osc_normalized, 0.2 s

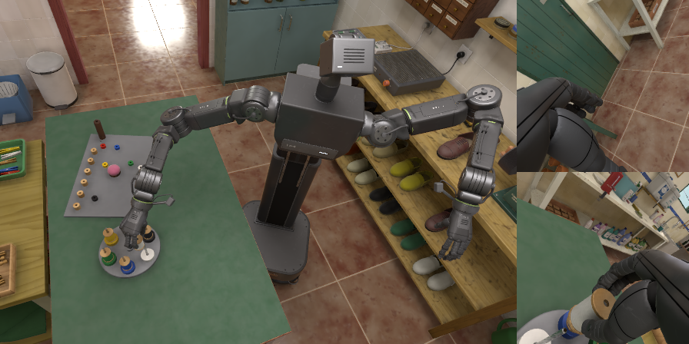R 521 -479 154, 18 -3 -98, 97 -16 19, 26, tips 13 19 105, 20 58 105, 5 58 105, -9 36 47, -19 35 43. L 393 410 333, 0 0 -100, -100 0 0, 81, tips 13 10 103, 18 -89 104, 3 -90 105, -11 -90 102, -24 -88 86. Base. Camera 920 -145 1156, -61 -1 -79, -18 98 12

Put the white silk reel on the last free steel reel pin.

[-0.027, 0.024, -0.018, 0.013, 0.030, 0.000, 0.72, 0.000, 0.000, 0.000, 0.000, 0.000, 0.000, 0.000, 0.000, 0.000, 0.000, 0.000, 0.000, 0.000, 0.000, 0.000, 0.000, 0.000, 0.000, 0.000, 0.000, 0.000, -1.00, 0.000, 0.000, 0.000, 0.000, 0.000, 0.000, 0.000, 0.000, 0.000, 0.000, 0.000, 0.000, 0.000, 0.000, 0.000, 0.000, 0.000, 0.000]
